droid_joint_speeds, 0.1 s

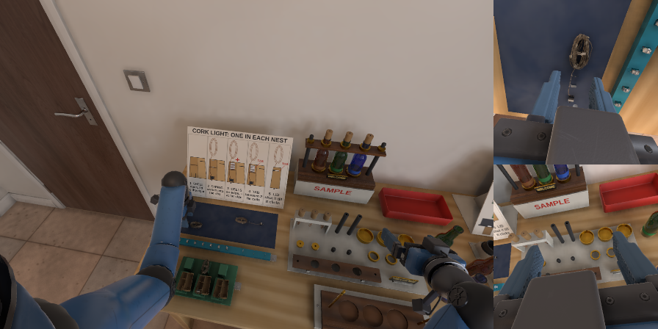R joints 31 -12 145 25 -83 -22, 452 -328 303, 82 0 -57, 0 -100 0, 94. L joints 14 20 73 0 -94 -103, 546 331 39, 0 1 -100, -100 -2 0, 40. Torso joints 742. Base. Camera 109 14 866, 67 12 -73, 18 -98 0

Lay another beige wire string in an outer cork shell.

[0.00, 0.00, 0.00, 0.00, 0.00, 0.00, 0.00, -0.09, -0.03, -0.04, 0.00, 0.08, 0.09, 0.57, 0.000, 0.000, 0.000, 0.00]
